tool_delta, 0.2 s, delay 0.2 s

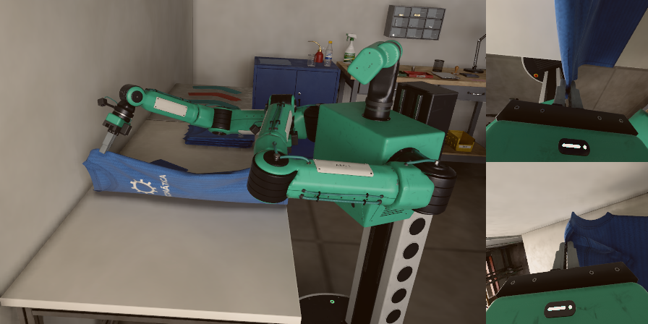R -441 534 1251, -40 82 -42, 5 47 88, 4. L 167 535 1210, 15 98 13, 6 -14 99, 7. Base. Camera 731, 2 40 91, 100 -5 0

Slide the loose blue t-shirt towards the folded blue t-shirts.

R501504498501500500497 L500504501500500500500 B469432502
